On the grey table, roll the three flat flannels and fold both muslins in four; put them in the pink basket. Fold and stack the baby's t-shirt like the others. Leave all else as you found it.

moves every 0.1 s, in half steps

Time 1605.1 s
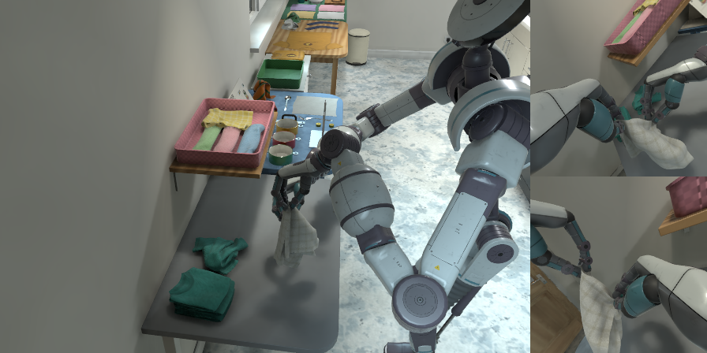C534 R519731538501548412401489493000t521554651i530570655m506565653e612716680 L518706524486598483592507461000t522448651i528430654m506434653e585700423

hold
hold
hold
hold
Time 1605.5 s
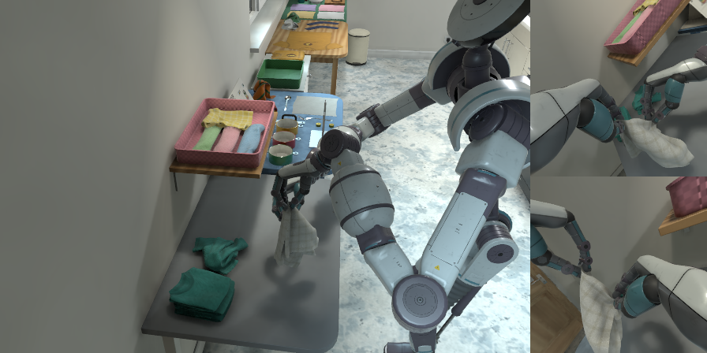C534 R519731538501548412401489493000t521554651i530570655m506565653e612716680 L518706524486598483592507461000t522448651i528430654m506434653e585700423

hold
hold
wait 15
R500496504508500499500 L500502498502500500500
R503490510516502501500 L500502498506500498500
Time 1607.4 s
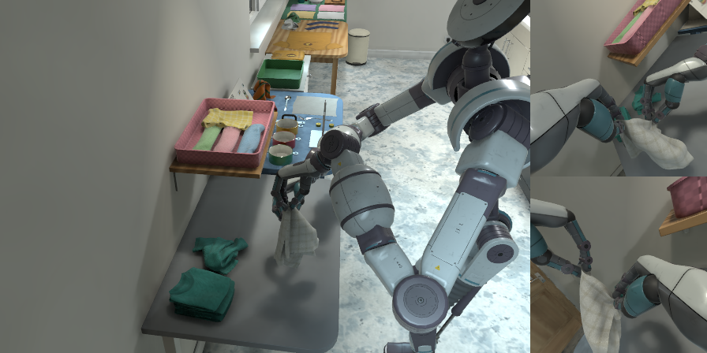C534 R519731538501551414401489493000t521554651i530570655m506565653e612716681 L518706524486598484592507461000t522448651i528430654m506434653e585700423

R503486514520502503500 L500502496508500497500
R503488514520502503500 L500502496508500497500
R501488512518502501500 L500502498506500498500
R503488512518502501500 L498504498506500498500
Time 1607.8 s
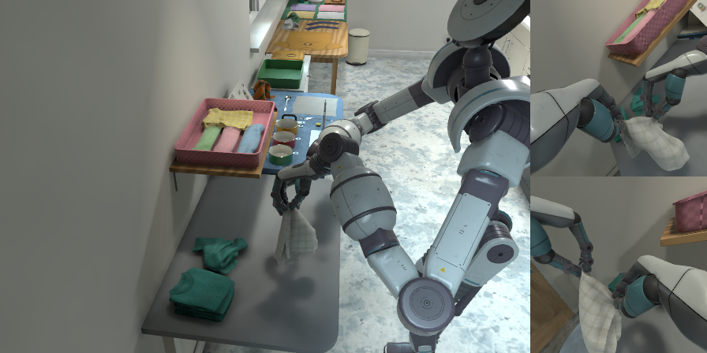C534 R520729541499562421401489493000t521554651i530570655m506565653e610713682 L518706524488599489592507461000t522448651i528430654m506434653e588700421

R503488512520502501500 L498504498508500497500
R503488512520502501500 L500502498508500497500
R503486510520502501500 L502504498506500498500
R503488510520502503500e474478504 L500506498506502498500
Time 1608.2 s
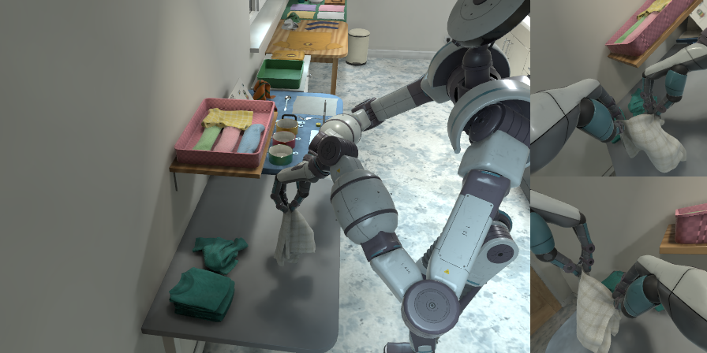C534 R520727544497572431401489493000t521554651i530570655m506565653e607710683 L518707523490599494592507461000t522448651i528430654m506434653e590700420

R501486508520502503500 L498506498e509494487
R501488508520502501500 L498506496504500498500
R503486508518500501500 L500504496506500498500
R503488508518500501500 L500506498506500498500
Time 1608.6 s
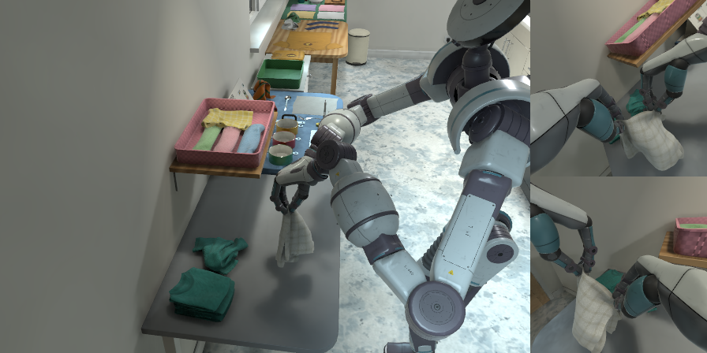C534 R520725547495581441401489493000t521554651i530570655m506565653e601706683 L518708523491600497592507461000t522448651i528430654m506434653e592699418

R503488508520502501500 L500506498504500498500
R503488508520502501500 L500506498504500498500
hold
hold
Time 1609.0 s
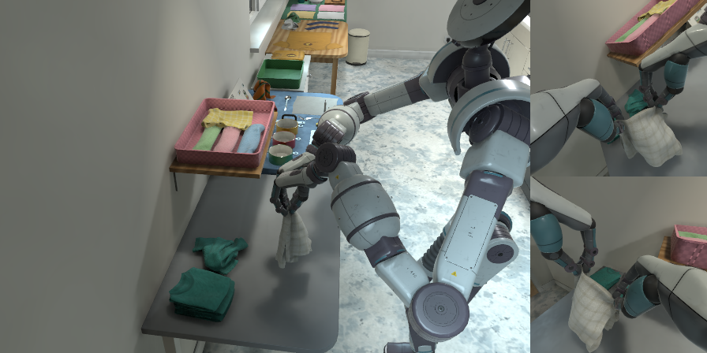C534 R521723548494586450401489493000t521554651i530570655m506565653e597703682 L517709523492600499592507461000t522448651i528430654m506434653e593700417

R500500500
hold
hold
hold
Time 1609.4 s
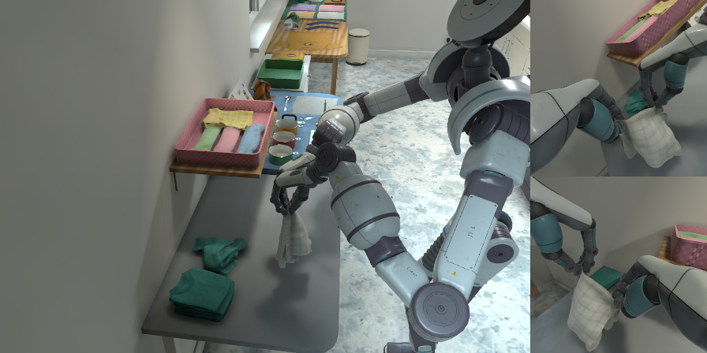C534 R521723548494586450401489493000t521554651i530570655m506565653e597703682 L518709523492600499592507461000t522448651i528430654m506434653e593700417

hold
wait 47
R504498496508500499500 L504504496502500500500
R510498493514500499500 L507506491504500498500
R513496489518500499500 L511508489506500498500
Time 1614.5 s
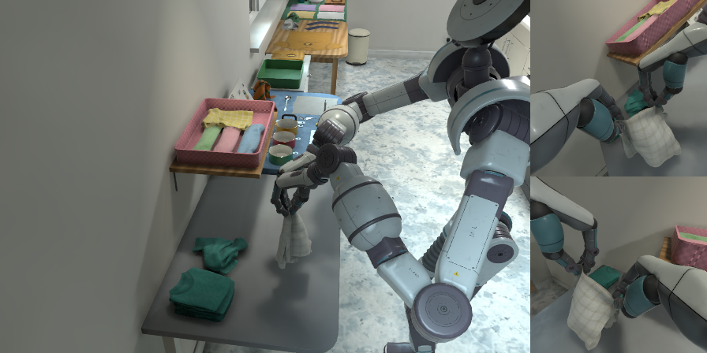C534 R521723548495588453401490492000t521554651i530570655m506565653e595702680 L518710522493600500592507461000t522448651i528430654m506434653e595699415

R513498491518500499500 L511508487506500496500
R511496491518500499500 L511508489
R511496491518498499500 L511508489504500496500
R511496491518498499500 L511508489506502496500
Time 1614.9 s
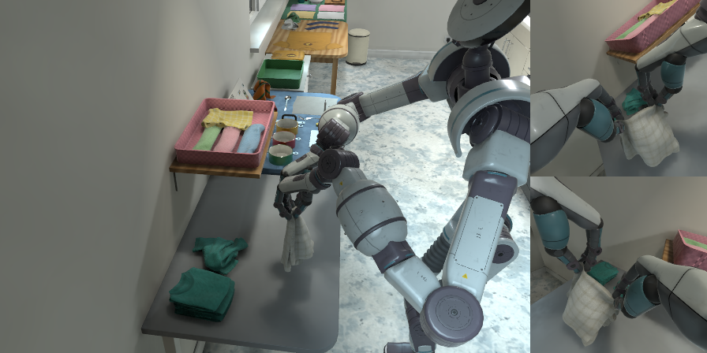C534 R524722547495593465401491491000t521554651i530570655m506565653e589700676 L521711520495600503592505461000t522448651i528430654m506434653e599698412

R512496493518498499500e467482480 L511508489506502496500
R513496491518500497500e466482478 L511508489506500498500
R511496491518500499500e466484476 L511508489506500498500
R513496489516500499500 L511508489506500496500
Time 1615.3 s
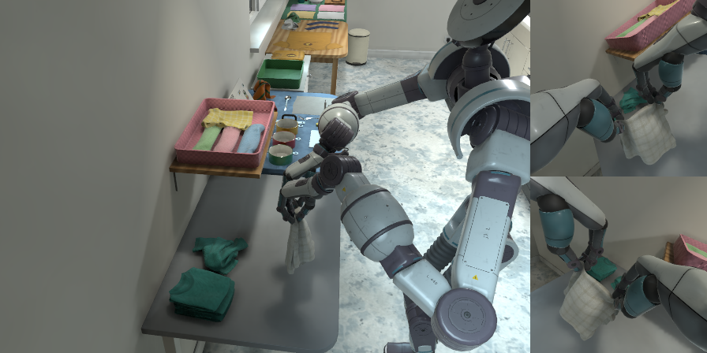C534 R526722546496597476401493489000t521554651i530570655m506565653e583697672 L523713518498600507592505461000t522448651i528430654m506434653e604696408

R513498491518498499500 L511508489
R512496493518498499500 L511508489504500498500
R514500493516500497500 L511510491504500498500
R516504493510500497500 L516514493504500496500
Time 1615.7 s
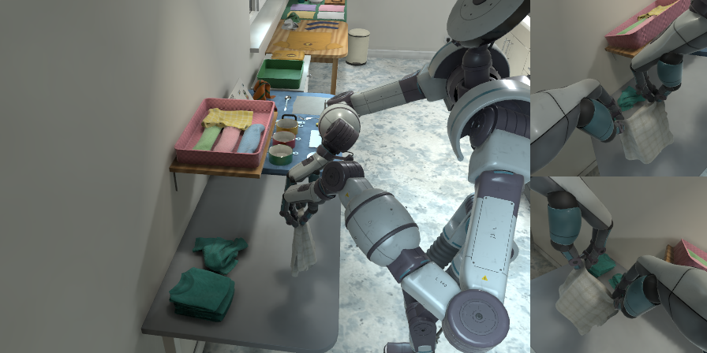C534 R529722545497599487401496488000t521554651i530570655m506565653e577695667 L526715516500599510592504461000t522448651i528430654m506434653e608694405

R516504495506500498500 L518516495
R518506497 L518518497500500498500
R518508499500500498500 L518520499
R520510497500500498500 L520520499498500498500
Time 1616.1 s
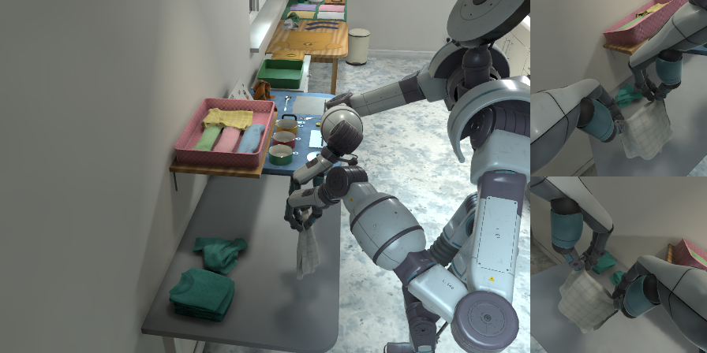C534 R533723544498599489401497488000t521554651i530570655m506565653e577696665 L529719515502599511592503461000t522448651i528430654m506434653e611693403

R520510497 L520520497
R520508497502500498500e500500498 L518520497500500498500
R518508497 L518520497500500498500
R518508497500500498500 L520520497
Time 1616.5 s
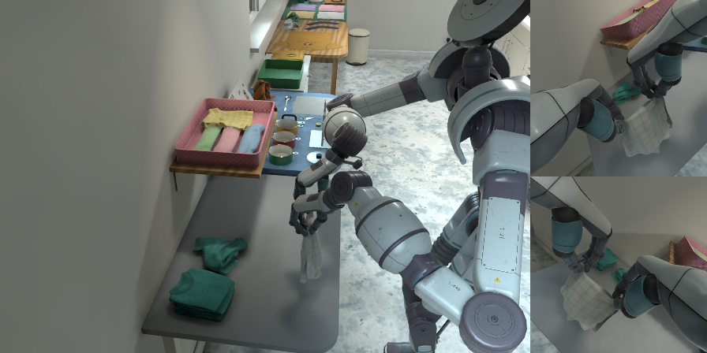C534 R537724543499599490401498488000t521554651i530570655m506565653e577697665 L533723515503599510592501461000t522448651i528430654m506434653e615692402

R518510499500500496500 L518520497498500498500
R512506499 L512512499
L504504502500500498500
hold
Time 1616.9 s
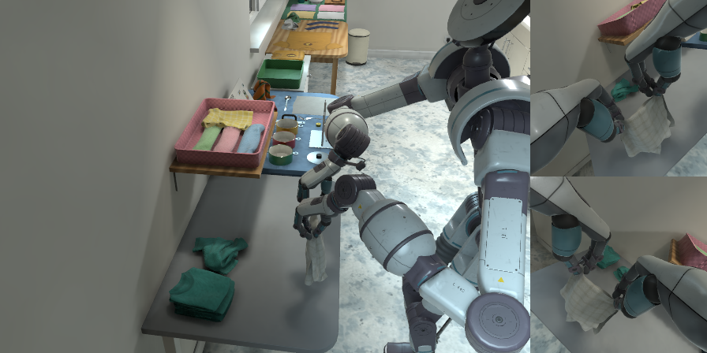C534 R539726543501599490401500488000t521554651i530570655m506565653e578698664 L536725514504599509592500461000t522448651i528430654m506434653e617692401

hold
hold
hold
hold
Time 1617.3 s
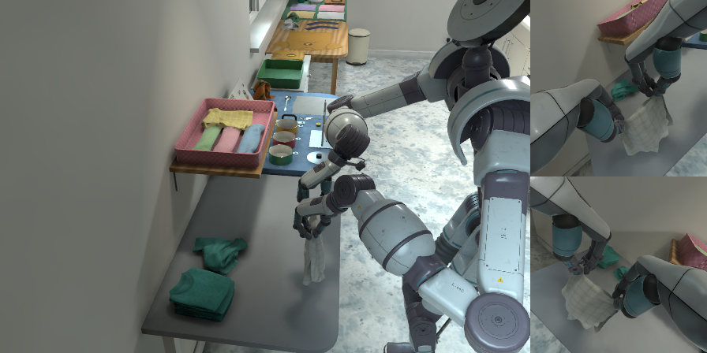C534 R539726543501599490401500488000t521554651i530570655m506565653e578698664 L536725514504599509592500461000t522448651i528430654m506434653e616692401

hold
hold
hold
hold
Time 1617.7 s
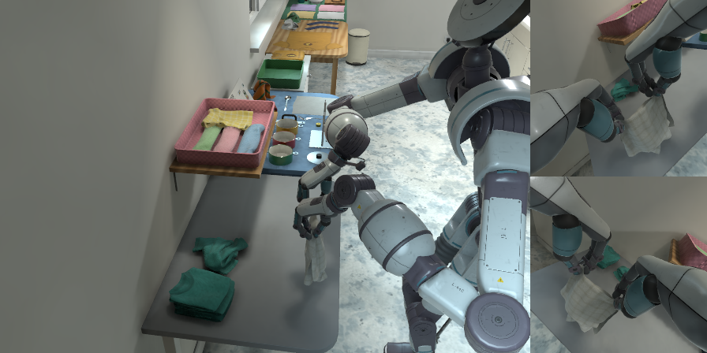C534 R539726543501599490401500488000t521554651i530570655m506565653e578698664 L536725514504599509592500461000t522448651i528430654m506434653e616692401

hold
hold
hold
hold
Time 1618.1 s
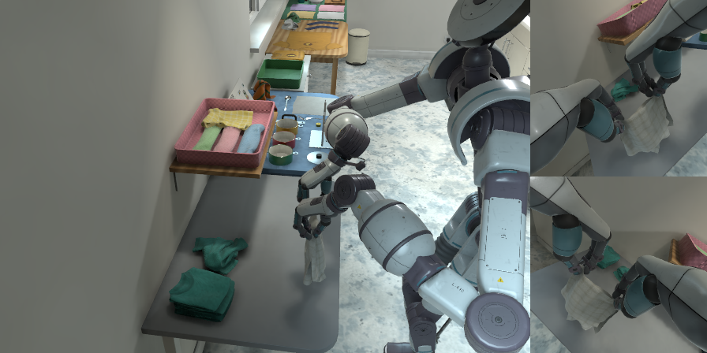C534 R539726543501599490401500488000t521554651i530570655m506565653e578698664 L536725514504599509592500461000t522448651i528430654m506434653e616692401

hold
hold
hold
hold
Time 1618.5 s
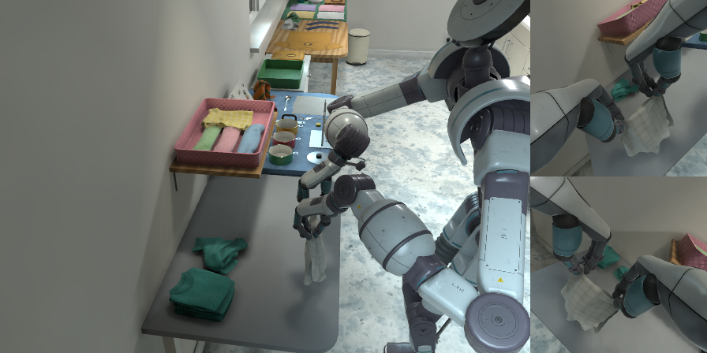C534 R539726543501599490401500488000t521554651i530570655m506565653e578698664 L536725514504599509592500461000t522448651i528430654m506434653e616692401

hold
hold
R502510500 L502510498
R502518500500500502500 L504520498500500502500
R504526500 L504526500
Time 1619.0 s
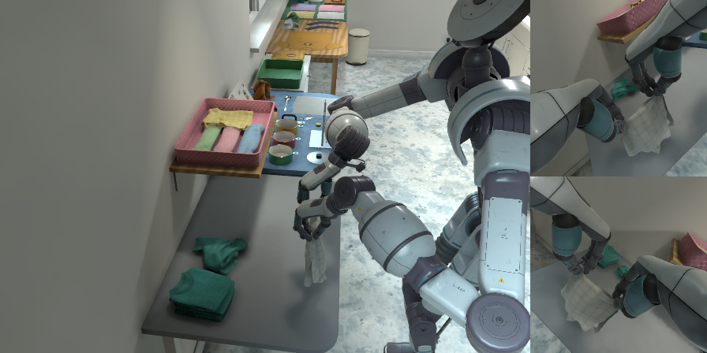C534 R539728543501599490401500488000t521554651i530570655m506565653e579699664 L536727514504599509592500461000t522448651i528430654m506434653e618692401

R502524502 L502524500
R500524502500500502500 L500524500502500502500
R494522502 L496524500
R490522501498500502500e505502508 L490522501500500502500
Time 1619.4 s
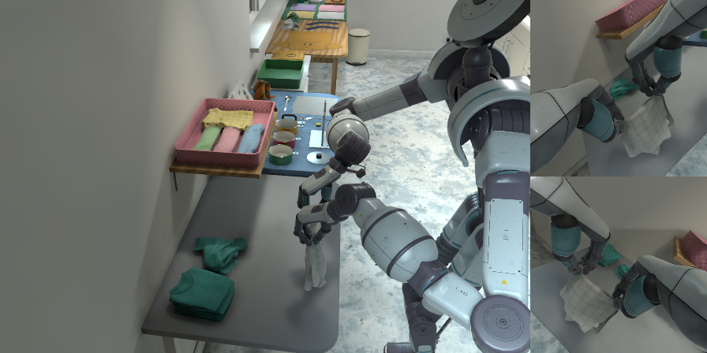C534 R539732543500599490401498488000t521554651i530570655m506565653e581702665 L536732514503599510592501461000t522448651i528430654m506434653e620694401

R484520503498500504500 L484518501500500504500
R478518504 L478516504
R476516504500500504500 L474516504502500504500
R474516504 L474518504
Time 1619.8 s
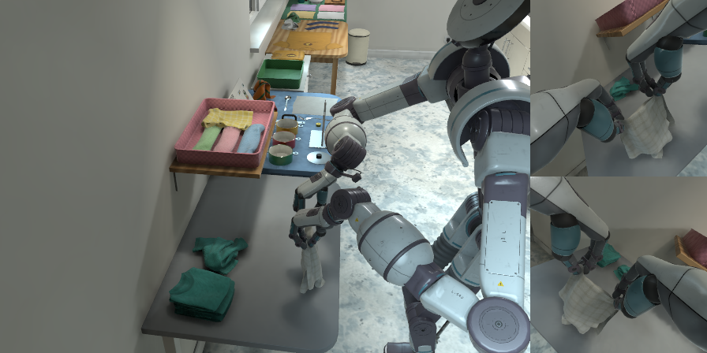C534 R535736543497599489401496488000t521554651i530570655m506565653e582702666 L532736515501599511592504461000t522448651i528430654m506434653e620697403

R474518504500500504500 L476520502502500504500
R476518504 L478518504
R478518504 L480520503
R480520503498500502500 L480520503500500502500
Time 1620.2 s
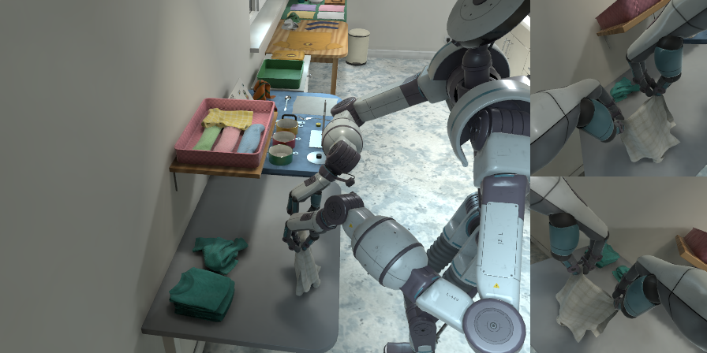C534 R530740544496599490401495488000t521554651i530570655m506565653e582702666 L527740516499599512592505461000t522448651i528430654m506434653e619700405

R480520503 L480522501
R480522503 L480522501500500502500
R480520503500500504500e502498502 L480520503500500504500
R480522503 L480520503
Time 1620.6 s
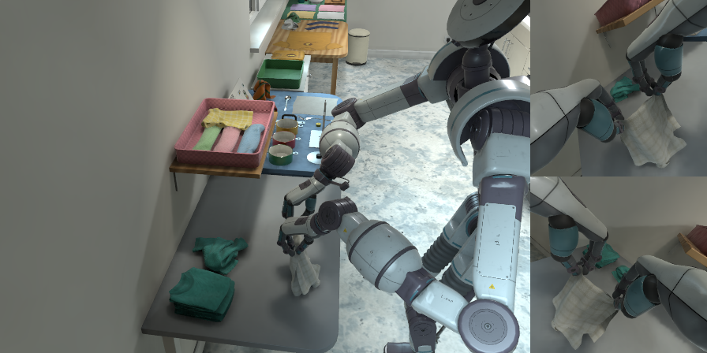C534 R526744545494599489401493488000t521554651i530570655m506565653e583703667 L523744516498599512592507461000t522448651i528430654m506434653e618703408

R482520503 L482520501
R482522503498500502500 L482522501502500502500
R480522503 L482522503
R482522503 L480522503
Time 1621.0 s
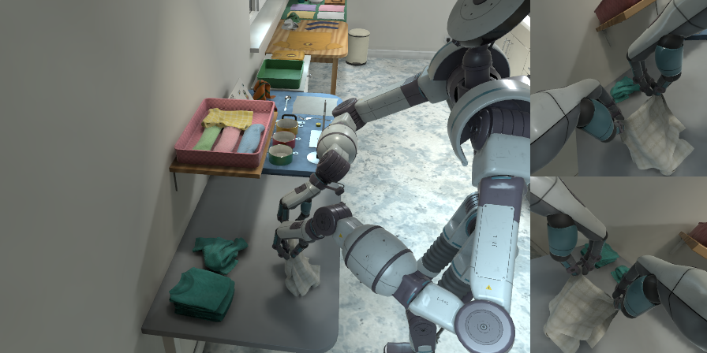C534 R522749545493599489401491488000t521554651i530570655m506565653e584704667 L519749517497599513592508461000t522448651i528430654m506434653e618706410

R482522503500500502500 L480522503500500502500
R480522503 L480522501
R480522503500500502500 L482522501500500502500
R480520503 L480520501502500504500
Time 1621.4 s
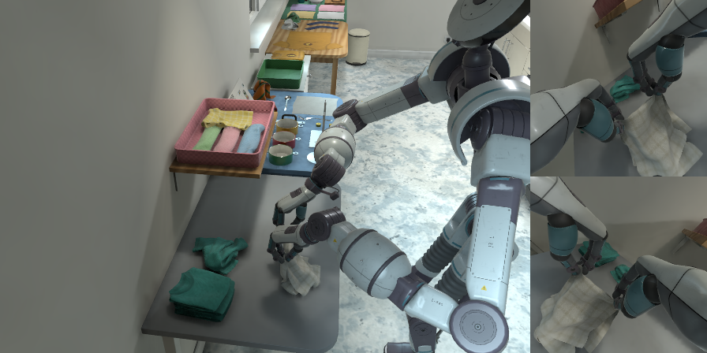C534 R518753546492599489401491488000t521554651i530570655m506565653e585705666 L515753517496599513592509461000t522448651i528430654m506434653e617709413

R482520503498500502500e500500500 L482522501
R480520501498500504500 L482522503
R480522503 L480522503500500502500
R482524503 L480522503
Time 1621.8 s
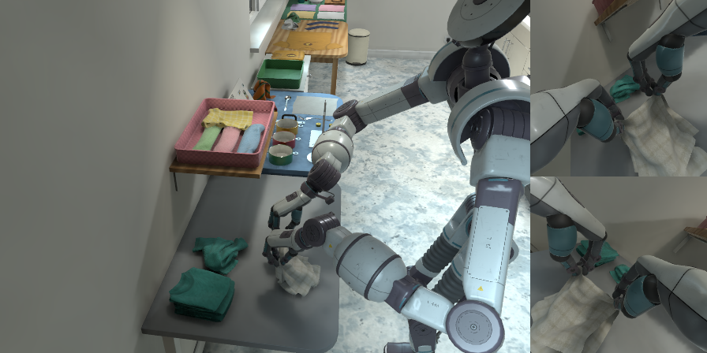C534 R514757546490599488401489488000t521554651i530570655m506565653e585706666 L511757518495599514591511461000t522448651i528430654m506434653e616712415

R480522503 L482522501500500502500
R480520501500500502500 L482522501
R482522503 L482524501500500502500
R482524503500500502500 L482524503
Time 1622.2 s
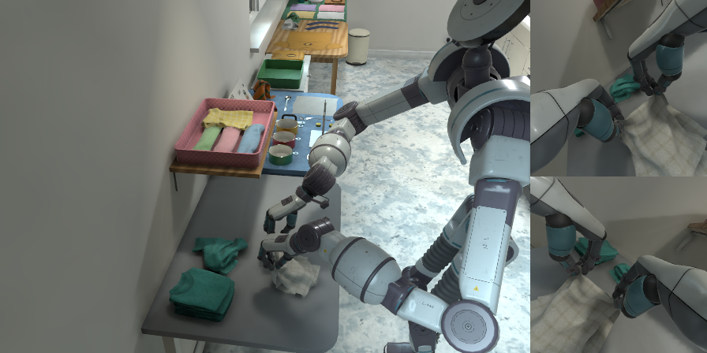C534 R510762547490599489401488488000t521554651i530570655m506565653e585707665 L507762518494599514591511461000t522448651i528430654m506434653e615714418

R482524503 L482522503500500502500
R482522503498500502500e498502496 L480522503
R482522503 L480522501502500502500
R480522503500500502500 L482524501
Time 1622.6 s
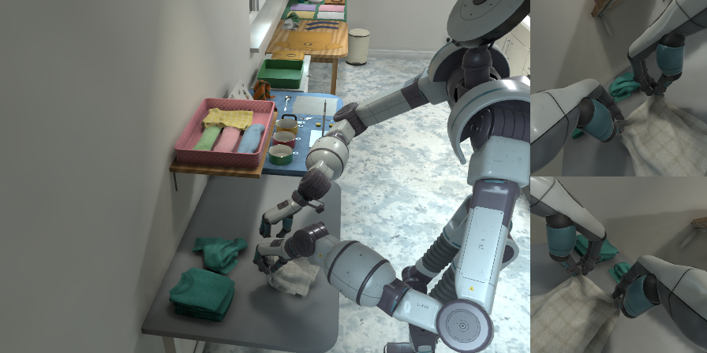C534 R506767548489599488402487488000t521554651i530570655m506565653e585708664 L503767519493599514591512461000t522448651i528430654m506434653e614716420

R482522503500500502500 L482522501500500502500
R482522503 L482522503500500502500
R482522503 L482522503
R482520503500500502500 L484522503500498502500
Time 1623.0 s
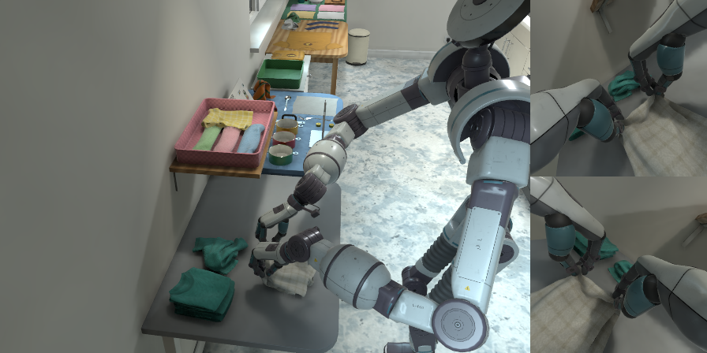C534 R503771548488599488402487488000t521554651i530570655m506565653e585709663 L499771519492599515591513461000t522448651i528430654m506434653e612718423

R484520501 L484520503
R484520501 L484518501
R484518501 L484516501
R484518503e496498494 L486518501
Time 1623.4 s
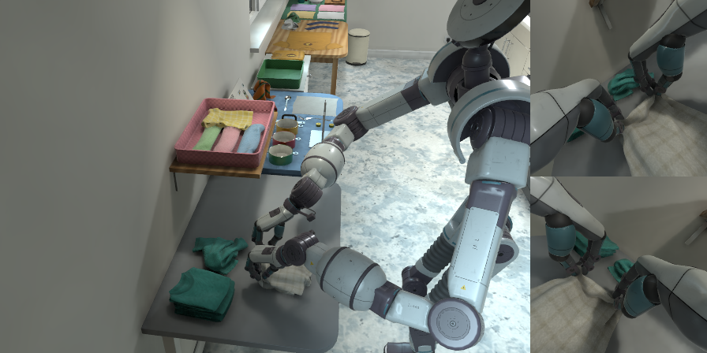C534 R499775548487599488402486488000t521554651i530570655m506565653e585710661 L496775520491599515591514462000t522448651i528430654m506434653e611720426

R486518503 L486520503
R484518503 L484518503
R486518503 L486518501
L492512501
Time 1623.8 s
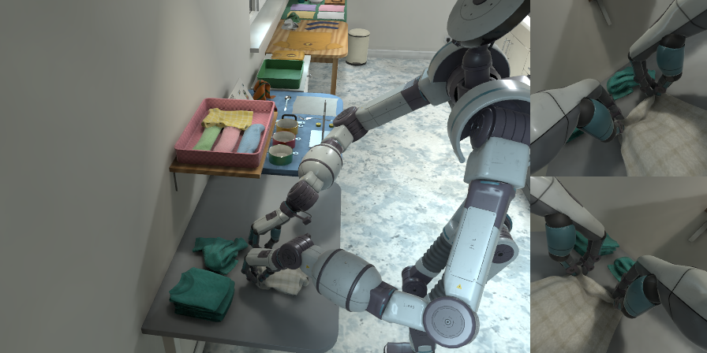C534 R496779549487599488402486488000t521554651i530570655m506565653e585710660 L493779520491599515591514462000t522448651i528430654m506434653e609722428

R496502500
L500500500
R500500500
hold
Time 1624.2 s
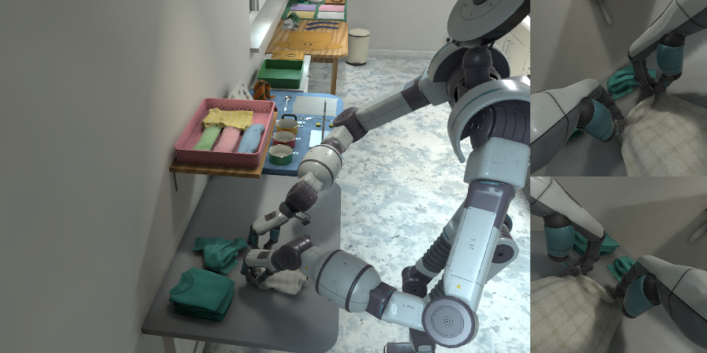C534 R496779549487598488402486488000t521554651i530570655m506565653e585710659 L493779520491599515591514462000t522448651i528430654m506434653e609722428

hold
Rt502515494i499485494m500497499 Lt502483493i501515494m500503498
Rt501500500i499496498m500504501 Lt500498499i501504498m500497500
Rt500489502i500503500m500509502 Lt499509502i501497500m500493502
Rt500487503i500504500m500509502 Lt499511502i500496500m500492502
Rt500488502i500505500m500506501 Lt499511502i500495501
